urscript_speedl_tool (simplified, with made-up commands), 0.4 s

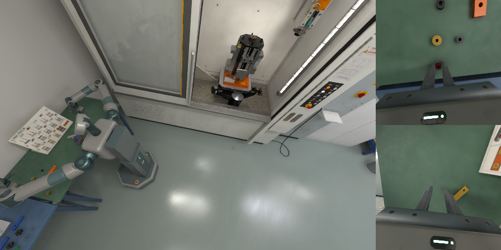R -1159 1383 941, 0 100 0, -98 0 19, 39. L -1428 1445 165, 0 100 0, 98 0 -19, 20. Base. Camera 1460, 5 85 52, 100 -5 0

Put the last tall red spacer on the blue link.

right: speedl(in_tool([0.000, 0.000, -0.001, 0.00, 0.00, 0.00]), a=5)
right: rq_move(178)
left: speedl(in_tool([0.176, 0.045, -0.093, 0.00, 0.00, 0.00]), a=5)
left: rq_move(236)
set_base([0.000, 0.000, 0.000])
